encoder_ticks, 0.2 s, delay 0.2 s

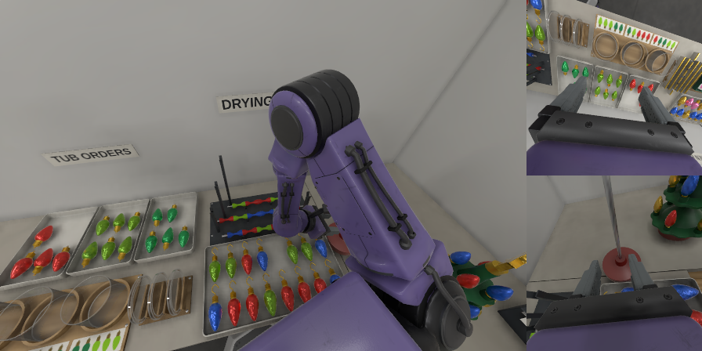R joints 137 -10 4 137 -50 -65 16, 277 -392 157, -19 -84 -50, -98 21 0, 50. L joints 168 44 16 88 -9 -110 34, 475 401 424, 0 0 -100, 21 98 0, 94. Torso joints 751. Base. Head -28 46. Camera 121 -38 708, 61 -33 -72, -47 -88 0
3612,1937,2093,3608,1484,1309,2229,50,3958,2548,2232,3053,1942,794,2435,94,751,0,0,2048,1731,2571

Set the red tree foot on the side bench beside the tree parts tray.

3541,1933,2039,3577,1469,1322,2248,50,3957,2547,2232,3052,1943,794,2435,94,751,0,0,2048,1731,2570
